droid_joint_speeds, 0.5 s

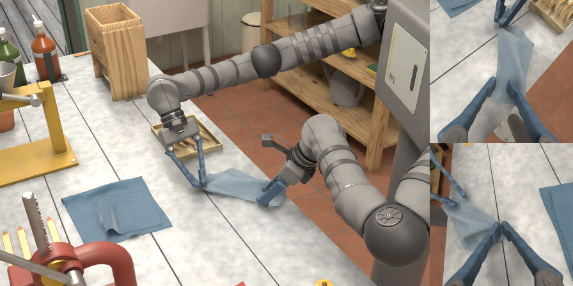R joints 67 11 -59 51 -125 113 -110, 601 -2 890, -30 51 -81, 93 34 -14, 1. L joints 69 44 -92 135 -165 87 40, 436 67 883, 43 -29 -85, -51 -86 3, 26. Camera 640 1046 1701, -7 -83 -55, -99 10 -3

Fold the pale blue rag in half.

[0.00, 0.00, 0.00, 0.00, 0.00, 0.00, 0.00, 1.00, 0.07, 0.00, -0.08, -0.01, 0.04, -0.07, 0.06, 0.90]
